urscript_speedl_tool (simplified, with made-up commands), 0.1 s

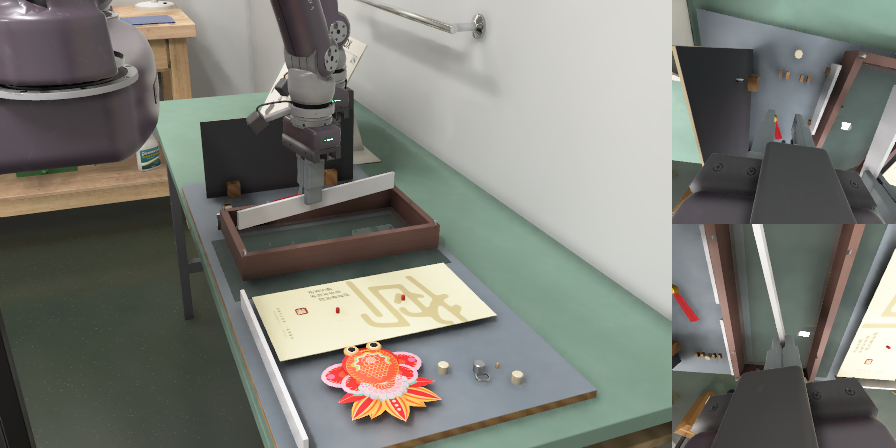R -41 418 972, -2 100 2, 57 3 -82, 5. L -14 416 1181, 1 100 0, 33 0 -94, 26. Base. Camera 524, 0 44 90, 100 0 0

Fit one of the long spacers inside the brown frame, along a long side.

right: speedl(in_tool([-0.010, 0.018, 0.006, -0.03, 0.02, 0.02]), a=5)
right: rq_move(255)
left: speedl(in_tool([0.002, 0.003, 0.000, 0.00, 0.00, 0.00]), a=5)
left: rq_move(184)
set_base([0.000, 0.000, 0.00])
